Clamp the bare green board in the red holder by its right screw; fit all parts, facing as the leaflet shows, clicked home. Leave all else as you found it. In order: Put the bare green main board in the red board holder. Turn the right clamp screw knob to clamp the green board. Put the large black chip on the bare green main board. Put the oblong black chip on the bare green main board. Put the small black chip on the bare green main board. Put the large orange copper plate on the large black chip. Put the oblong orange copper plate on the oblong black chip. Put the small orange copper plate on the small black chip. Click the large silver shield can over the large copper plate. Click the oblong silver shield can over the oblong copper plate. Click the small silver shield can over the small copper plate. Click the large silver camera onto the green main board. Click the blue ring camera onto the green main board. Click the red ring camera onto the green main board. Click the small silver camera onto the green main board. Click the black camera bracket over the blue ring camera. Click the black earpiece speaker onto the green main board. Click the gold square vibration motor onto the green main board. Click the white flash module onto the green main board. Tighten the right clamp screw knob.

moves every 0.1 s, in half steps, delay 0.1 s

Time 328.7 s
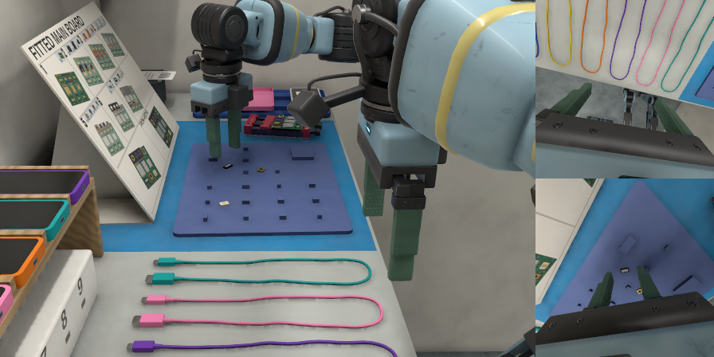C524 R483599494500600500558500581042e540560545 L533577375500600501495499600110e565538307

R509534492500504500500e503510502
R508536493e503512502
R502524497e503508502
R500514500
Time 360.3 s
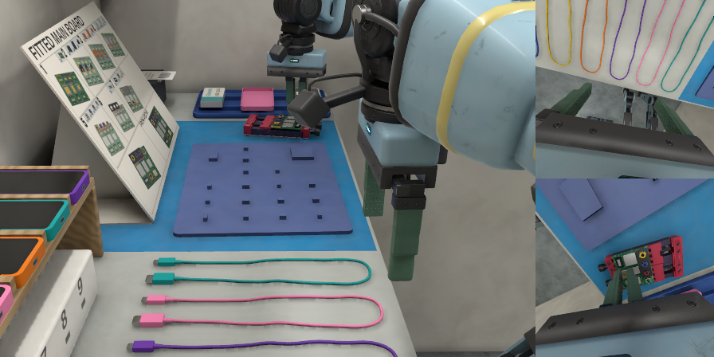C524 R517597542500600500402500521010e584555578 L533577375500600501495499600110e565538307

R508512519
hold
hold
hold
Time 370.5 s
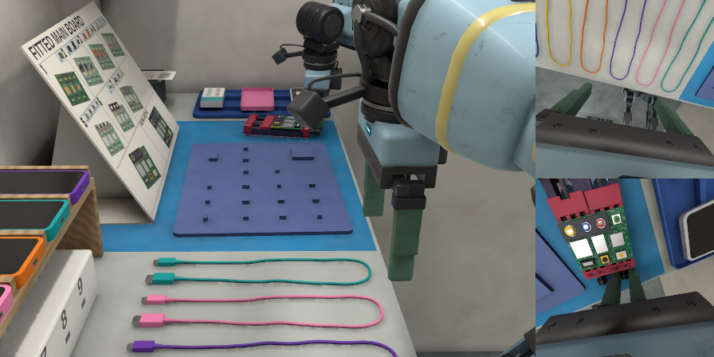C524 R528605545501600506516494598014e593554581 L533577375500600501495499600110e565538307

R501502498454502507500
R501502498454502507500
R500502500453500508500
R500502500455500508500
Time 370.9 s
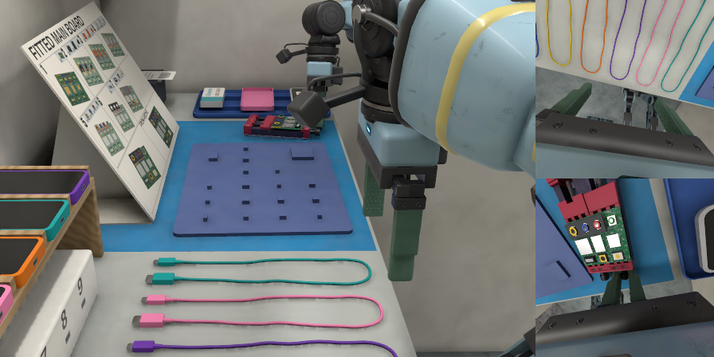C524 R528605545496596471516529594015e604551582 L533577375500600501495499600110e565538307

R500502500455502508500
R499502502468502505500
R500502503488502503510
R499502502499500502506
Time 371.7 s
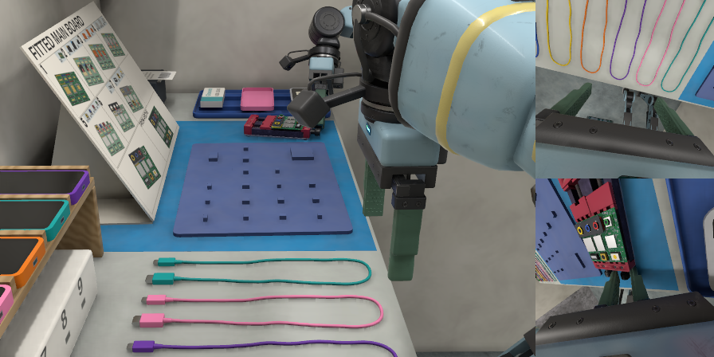C524 R528605545491584446514555582020e610550582 L533577375500600501495499600110e565538307

R501482508533500493500
R496472505550500492500
R493470502560500489500
R490472500556500491500
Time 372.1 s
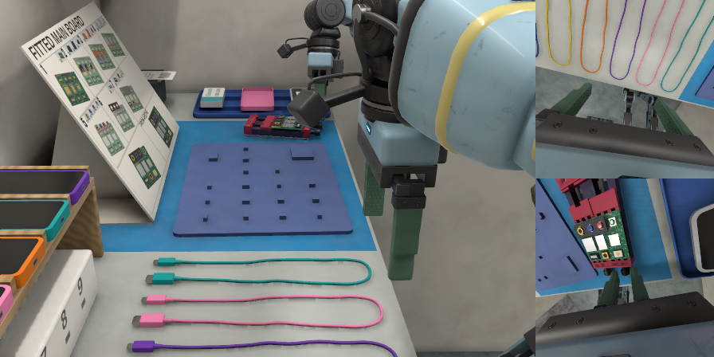C524 R528601546495596471516530594021e607550582 L533577375500600501495499600110e565538307

R491474498549500493500
R494484498532500495500
hold
R500500500
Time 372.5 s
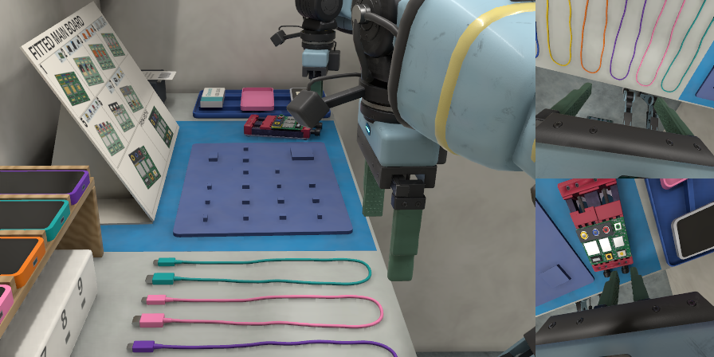C524 R527597546500600499517501599021e595553581 L533577375500600501495499600110e565538307

hold
R500498500500500500509
R502476497
R505444494500498500540e492490501
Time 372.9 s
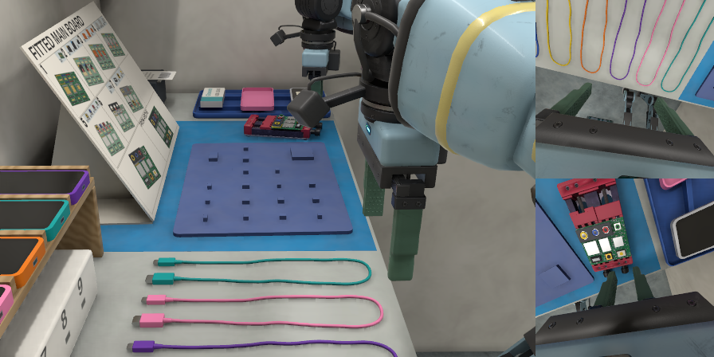C524 R527596546500600500517500598030e594553581 L533577375500600501495499600110e565538307

R510424485500498500540e486488499
R514418476e480490497
R517432475e478494498
R513448480e481494498
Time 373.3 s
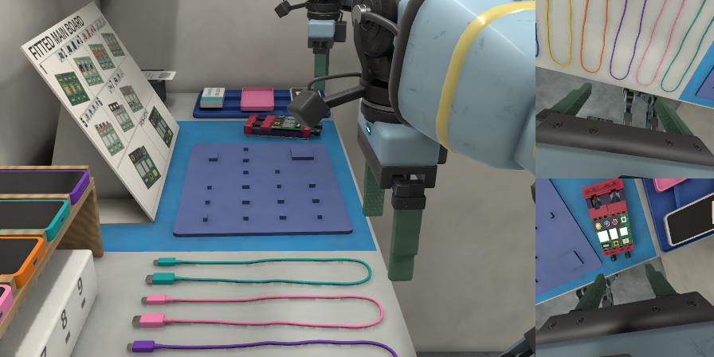C524 R529580542500600500516500599070e592551580 L533577375500600501495499600110e565538307

R509470489
R504488495
hold
hold
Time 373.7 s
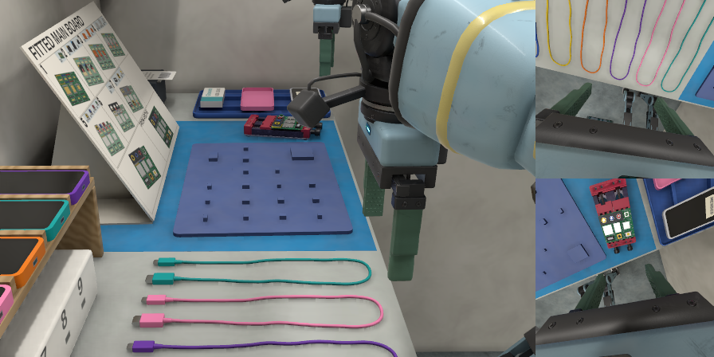C524 R531574540500600500516500599070e589551580 L533577375500600501495499600110e565538307

hold
hold
hold
hold
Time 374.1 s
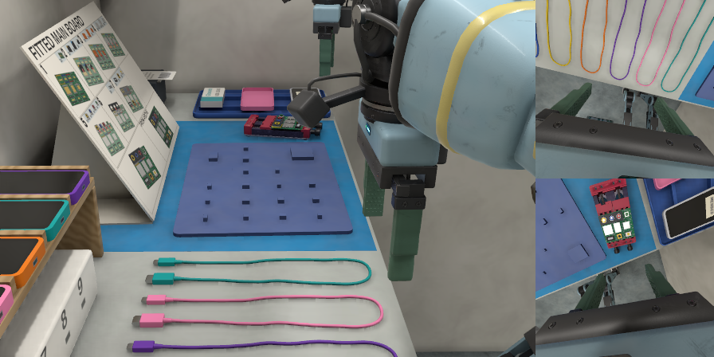C524 R531574540500600500516500599070e589551580 L533577375500600501495499600110e565538307

hold
hold
hold
hold
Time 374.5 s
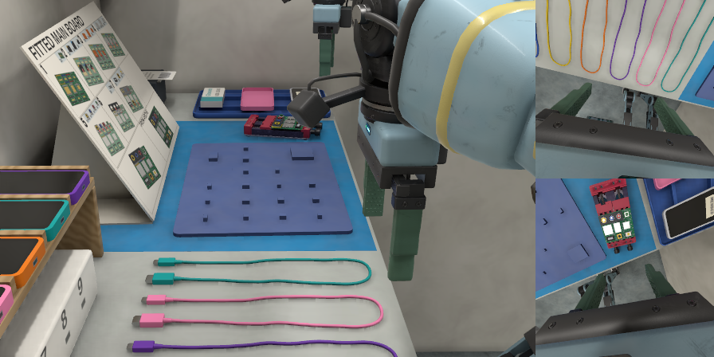C524 R531574540500600500516500599070e589551580 L533577375500600501495499600110e565538307

done
